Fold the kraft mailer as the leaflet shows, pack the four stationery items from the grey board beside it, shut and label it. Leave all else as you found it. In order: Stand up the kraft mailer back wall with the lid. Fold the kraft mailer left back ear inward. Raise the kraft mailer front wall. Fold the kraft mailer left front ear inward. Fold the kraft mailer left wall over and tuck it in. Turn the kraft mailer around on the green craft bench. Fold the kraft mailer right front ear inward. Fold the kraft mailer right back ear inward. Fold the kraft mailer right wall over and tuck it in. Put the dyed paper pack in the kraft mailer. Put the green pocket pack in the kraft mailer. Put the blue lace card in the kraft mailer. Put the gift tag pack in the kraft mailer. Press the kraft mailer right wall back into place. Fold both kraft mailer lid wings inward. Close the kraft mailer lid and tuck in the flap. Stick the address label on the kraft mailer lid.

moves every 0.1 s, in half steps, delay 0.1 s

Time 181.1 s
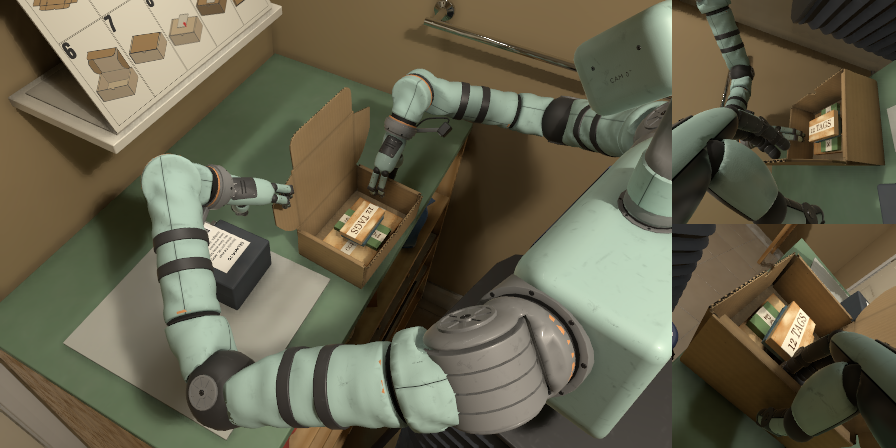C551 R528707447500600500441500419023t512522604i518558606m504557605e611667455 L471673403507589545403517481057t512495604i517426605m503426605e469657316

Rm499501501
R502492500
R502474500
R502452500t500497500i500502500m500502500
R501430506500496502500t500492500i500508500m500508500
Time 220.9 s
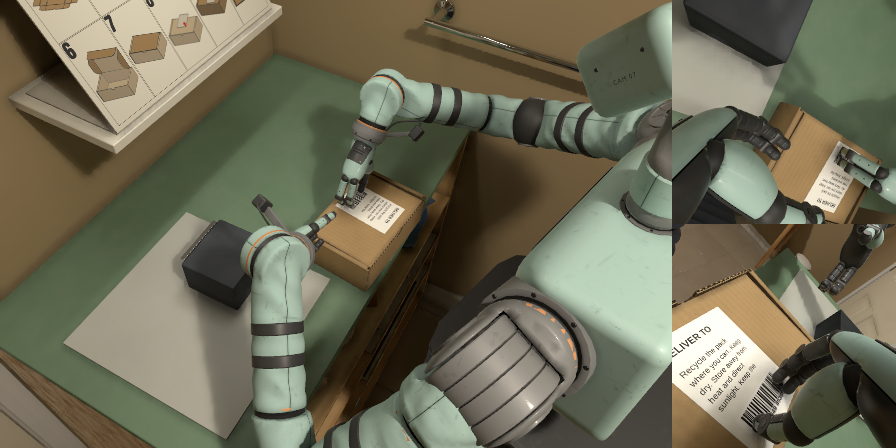C551 R511697432499600500443500417031t512517604i518561605m503560605e594665451 L496678395559519578536407496057t512496605i518426605m503426605e491683296

hold
Ri499500500
Rm500501501
hold
hold
hold
Rt501501500m500502501
L500498502
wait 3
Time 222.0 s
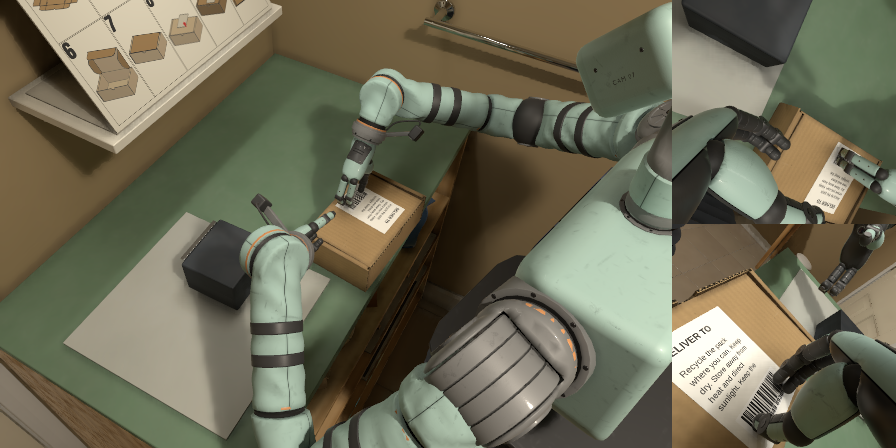C551 R511697432500600500444500417031t513518604i517561605m504561605e594665451 L495678396559519578536407496057t512496605i518426605m503426605e490683296

R502484500m500502502
R505460503t501497501i500504501m500506502e497488507
R522448520t500491500i500509500m500509500e513482516
R546450538t499486500i500514500m500512499e534480526
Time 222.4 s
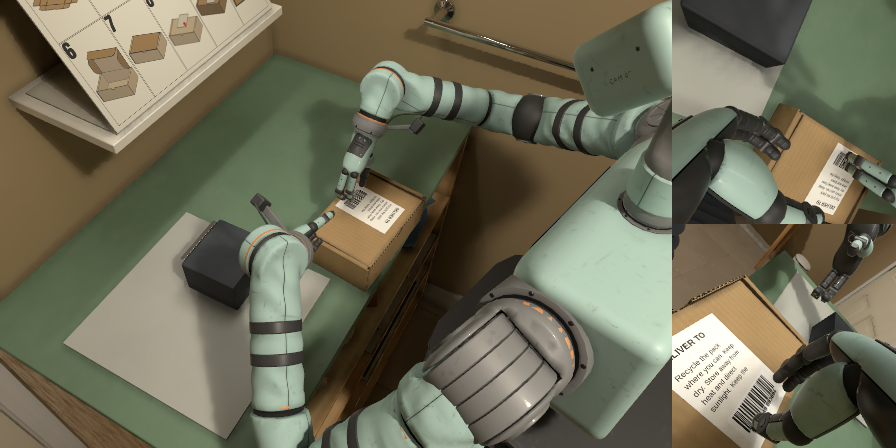C551 R512692433500600500443500418035t513516605i517563606m503565607e594664452 L495678396559519578535407496057t512496605i518426605m503426605e490683296

R560454550t499483500i500516500m500514499
R563458555
R564458557
R559460552
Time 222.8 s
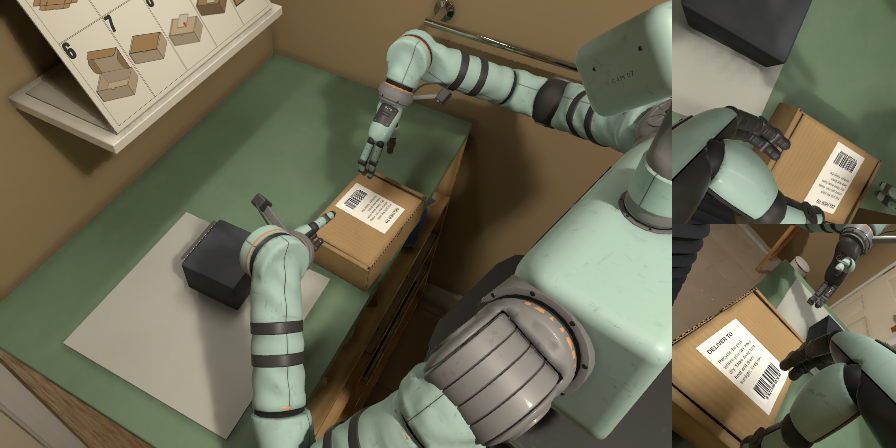C551 R524683444499600500443500418068t512499605i517580606m503579606e603659458 L495678396559519578536407496057t512496605i518426605m503426605e491683296

R539476531
R514490510
R502496500
hold
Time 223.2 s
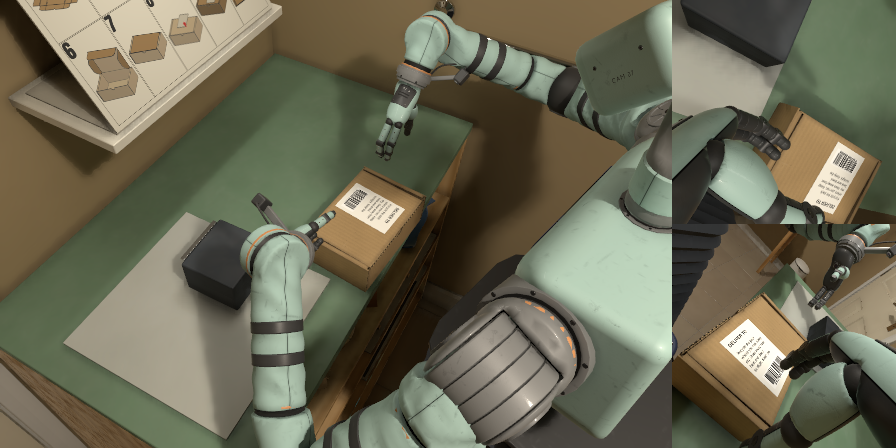C551 R531679450500600500443500418070t512498605i517581606m503580606e611655461 L495678396559519578536407496057t512496605i518426605m503426605e491683296

hold
hold
hold
hold
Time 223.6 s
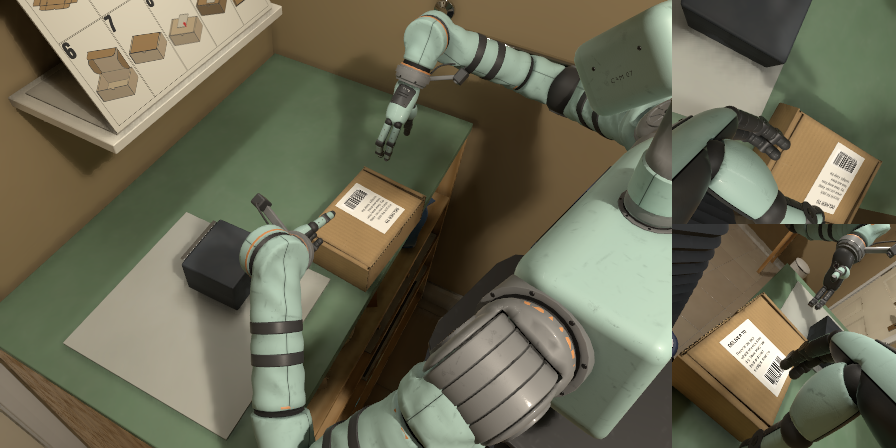C551 R531679450500600500443500418070t512498605i517581606m503580606e611655462 L495678396559519578535407496057t512496605i518426605m503426605e491683296

hold
hold
hold
hold
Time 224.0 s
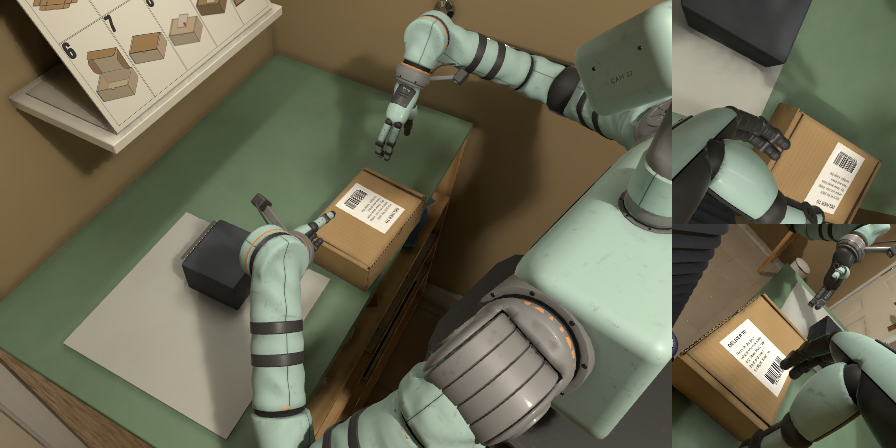C551 R531679450500600500443500418070t512498605i517581606m503580606e611655462 L495678396559519578535407496057t512496605i518426605m503426605e491683296

done
